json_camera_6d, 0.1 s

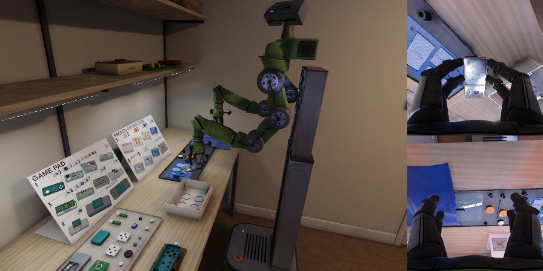R 93 -44 1649, -3 94 35, -27 32 -91, 126, tips 18 -74 147, 18 74 147, -18 74 147, -18 -74 147. L -38 171 1360, -4 94 35, 51 32 -80, 40, tips 18 28 146, 18 -28 146, -18 -28 146, -18 28 146. Base. Camera 730, 3 -93 -35
{"right": {"position": [0.093, -0.044, 1.649], "rotation": [0.961, 0.123, -0.246, -0.274, 0.325, -0.905], "gripper": 0.126, "thumb": [0.018, -0.074, 0.147], "index": [0.018, 0.074, 0.147], "middle": [-0.018, 0.074, 0.147], "ring": [-0.018, -0.074, 0.147]}, "left": {"position": [-0.038, 0.171, 1.360], "rotation": [0.861, -0.144, 0.488, 0.508, 0.317, -0.801], "gripper": 0.040, "thumb": [0.018, 0.028, 0.146], "index": [0.018, -0.028, 0.146], "middle": [-0.018, -0.028, 0.146], "ring": [-0.018, 0.028, 0.146]}, "base": [0.000, 0.000, 0.000]}

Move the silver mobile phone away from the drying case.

{"right": {"position": [0.093, -0.045, 1.653], "rotation": [0.961, 0.127, -0.245, -0.274, 0.332, -0.903], "gripper": 0.126, "thumb": [0.018, -0.074, 0.147], "index": [0.018, 0.074, 0.147], "middle": [-0.018, 0.074, 0.147], "ring": [-0.018, -0.074, 0.147]}, "left": {"position": [0.015, 0.158, 1.398], "rotation": [0.748, -0.213, 0.628, 0.662, 0.287, -0.692], "gripper": 0.025, "thumb": [0.018, 0.016, 0.142], "index": [0.018, -0.009, 0.140], "middle": [-0.018, -0.009, 0.140], "ring": [-0.018, 0.009, 0.140]}, "base": [0.000, 0.000, 0.000]}
